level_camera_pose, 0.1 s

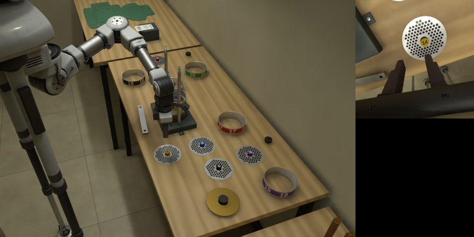R -51 923 1008, 0 100 0, 17 0 -99, 36. Base. Camera 1034, 0 65 76, 100 0 0
R487731502500600500517500401036 B500500500

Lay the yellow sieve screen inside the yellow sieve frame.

R489738497500600500530500405036
